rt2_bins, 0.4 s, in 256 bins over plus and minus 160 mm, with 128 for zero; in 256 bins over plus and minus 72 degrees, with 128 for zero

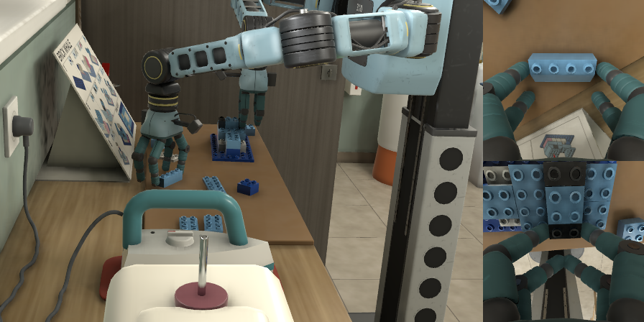R 344 -49 73, 1 -5 -100, -5 -100 5, 25, tips 19 -19 130, 19 22 131, -19 6 126, -19 -5 126. L 559 206 29, 0 0 -100, 61 79 0, 67, tips 19 41 132, 19 -41 131, -19 -42 131, -19 41 131. Base. Camera 583 1559 506, -13 -94 -31, -99 12 6

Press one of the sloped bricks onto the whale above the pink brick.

0 128 127 148 131 129 128 149 128 112 131 128 146 131 128 148 134 128 108 134 128 128 128 128 128 128 149 128 129 128 128 127 128 128 135 128 128 121 128 128 128 128
